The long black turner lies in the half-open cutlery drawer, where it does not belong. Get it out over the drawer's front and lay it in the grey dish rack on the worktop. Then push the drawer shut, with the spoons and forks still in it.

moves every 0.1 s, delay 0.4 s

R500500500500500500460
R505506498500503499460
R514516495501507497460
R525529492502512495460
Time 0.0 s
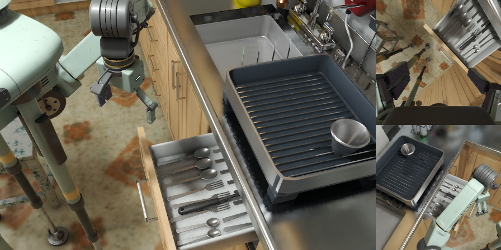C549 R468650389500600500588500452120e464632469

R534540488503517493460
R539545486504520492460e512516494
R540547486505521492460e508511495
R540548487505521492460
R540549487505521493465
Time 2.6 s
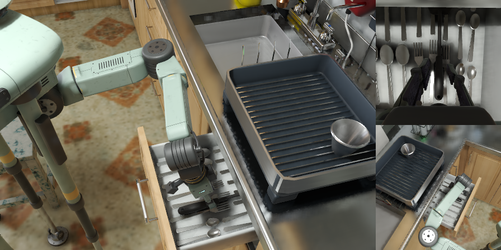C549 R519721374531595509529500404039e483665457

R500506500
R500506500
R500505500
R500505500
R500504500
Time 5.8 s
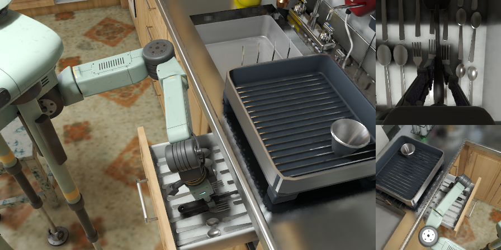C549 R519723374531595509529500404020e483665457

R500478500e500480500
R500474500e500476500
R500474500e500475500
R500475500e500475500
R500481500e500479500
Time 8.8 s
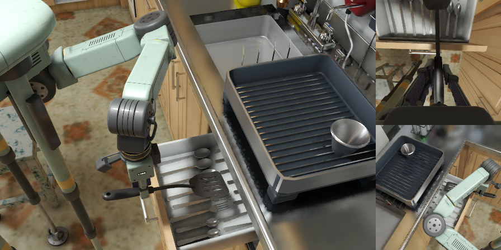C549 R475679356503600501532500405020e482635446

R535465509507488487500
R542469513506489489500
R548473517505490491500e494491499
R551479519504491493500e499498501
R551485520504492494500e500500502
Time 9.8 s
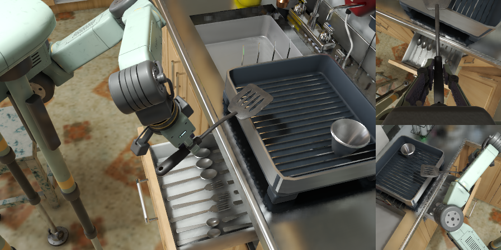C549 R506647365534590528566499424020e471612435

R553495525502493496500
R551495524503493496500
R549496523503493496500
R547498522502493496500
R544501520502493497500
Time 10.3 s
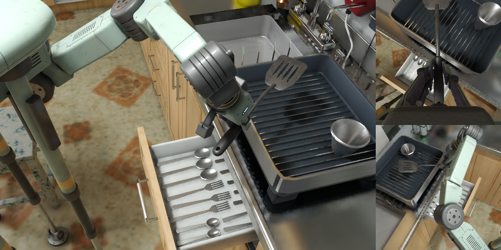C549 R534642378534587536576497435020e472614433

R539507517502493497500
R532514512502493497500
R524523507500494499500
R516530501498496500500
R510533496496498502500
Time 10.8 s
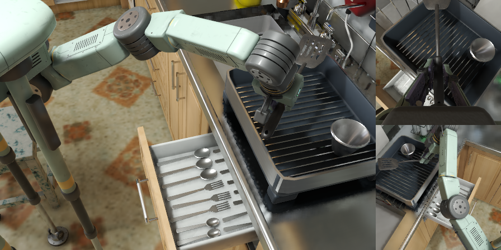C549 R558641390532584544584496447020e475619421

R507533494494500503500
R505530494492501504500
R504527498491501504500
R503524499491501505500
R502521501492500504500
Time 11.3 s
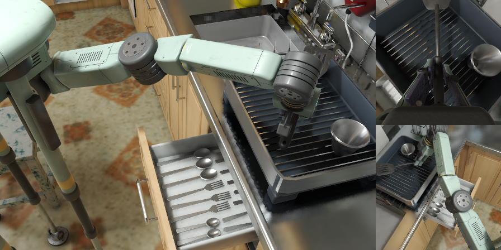C549 R568655392527586543589495454020e478629411

R501516502494500503500
R500512503496500502500
R499506501498501501500
hold
R500499500500500500500
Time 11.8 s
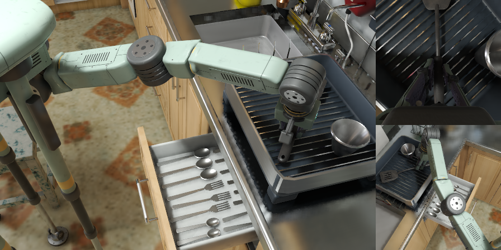C549 R570667391522593530589495454020e481634416

R500500500
R500501500500500500517
hold
R500499500
hold
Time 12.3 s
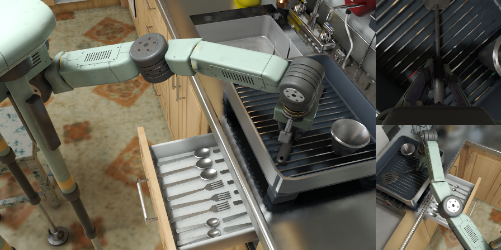C549 R570670392520594526588494454020e482635420

hold
hold
R499498500
R497490497
R495478494
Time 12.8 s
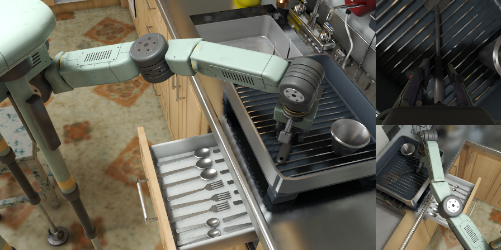C549 R570670392520594526588494454037e482635420

R491465490502500500500
R488458487503500499500
R485465487503502498500
R482476489503505498500
R481485493504507499500
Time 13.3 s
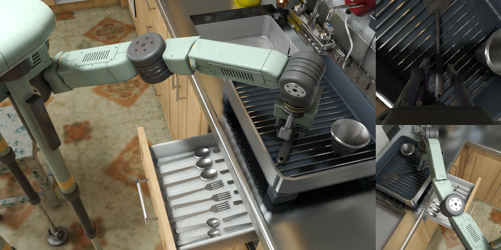C549 R568664390520594527588494454037e481633417

R477488491504509498500
R470493490505511498500
R464500492505514498500
R457507491505515497500
R451512491506516496500
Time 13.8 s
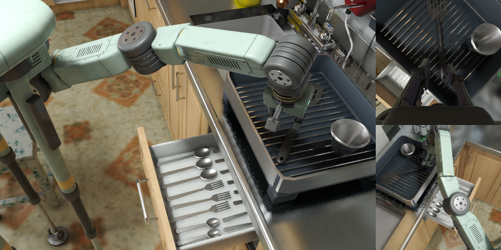C549 R560650385524592530585495448037e477625416

R449516492506514496500e497497532
R449520492505512497500e500503525
R450523491504511497500e499502518
R449525491504510496500e498500512
R451525492503509496500e499500506
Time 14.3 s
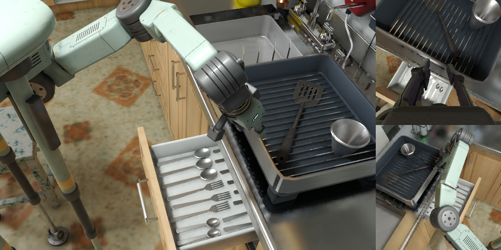C549 R537651379540586532566496425037e474617437

R452527492503508497500
R451529492503508497500
R452530491503508497500
R453532491502509498500
R455533492502509498500
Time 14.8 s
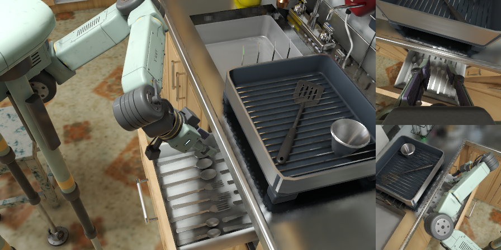C549 R513662375553580530552497415037e473617446

R456535492502509498500
R458536493502508498500e507510472
R461539494501507498500
R464542494501505498500
R469545496501503499500
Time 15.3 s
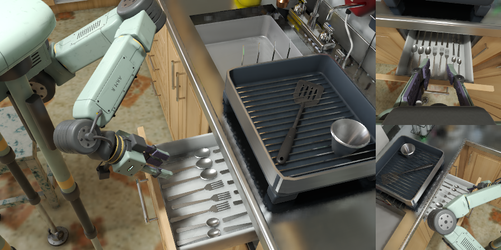C549 R488678370562574524538499407037e474617441

R474548497500501499500
R480549499e502522461
R486545501500500500500e501522468
R494540502
R503532503
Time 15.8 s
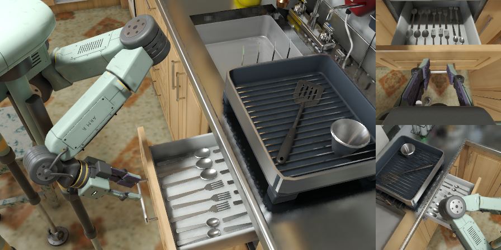C549 R466703367569570519527500404037e478624422

R513520504
R520510506500500500500
R528503508
R535500510e506497534
R544499512e506496542
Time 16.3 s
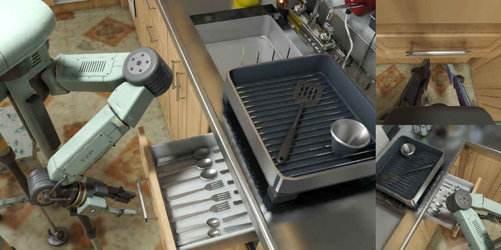C549 R463724368569570519527500404037e480636407

R549499513
R552499514
R552498514e502504543
R552498514e502508542
R549498513e501511537
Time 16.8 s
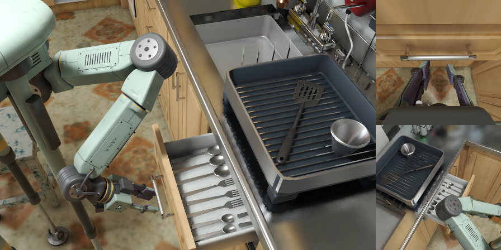C549 R480726372569570519527500404037e482636421

R544498512e500512531
R538497510e499508524
R531498508
R524498506
R518498505
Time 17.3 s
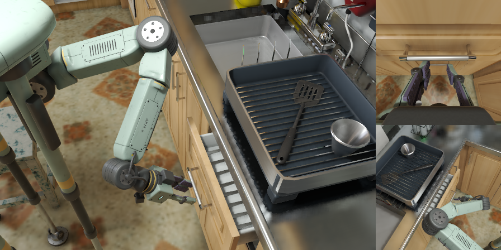C549 R506726380569570519527500404038e483637443

R515498504
R508499502
hold
hold
R492498498500500500540
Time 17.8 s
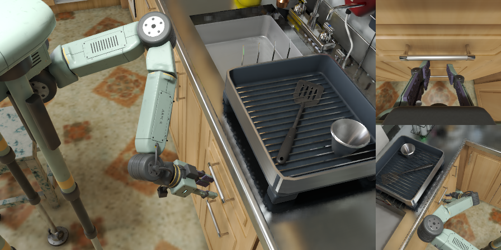C549 R521725384569570519527499404037e482639451

R482494495500500500540
R470491492500500500540
R462489490501500500540
R458488488501500500540
R455486487500500500540
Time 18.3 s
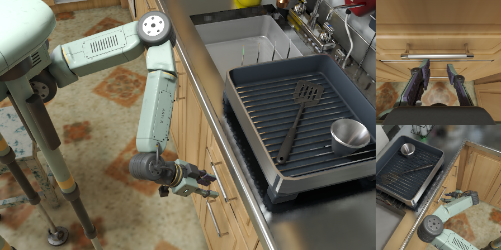C549 R521725384569569519527500404038e482639451

R458487489500500500540
R465490491500500501540
R476494494500499501533
R484496496
R493498498
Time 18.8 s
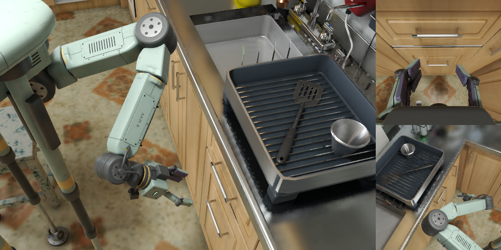C549 R499718378570569519527499404082e482636444

hold
hold
hold
hold
hold
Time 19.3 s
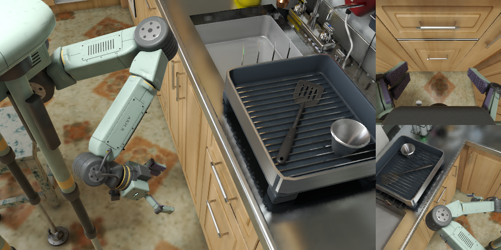C549 R489715375569570519527500404120e483635438

hold
hold
hold
hold
hold
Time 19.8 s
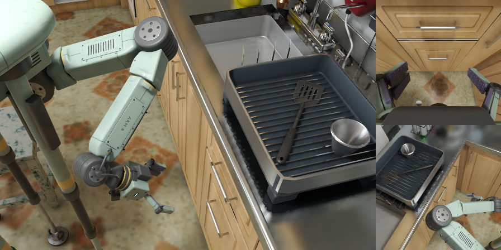C549 R490715375569570519527500404120e483635438

hold
hold
hold
hold
hold
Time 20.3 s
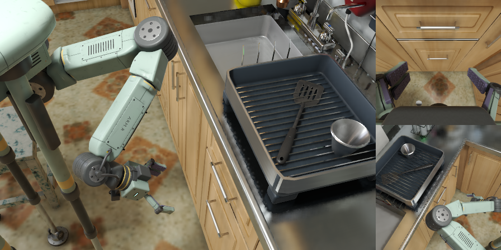C549 R490715375569570519527500404120e483635438

done
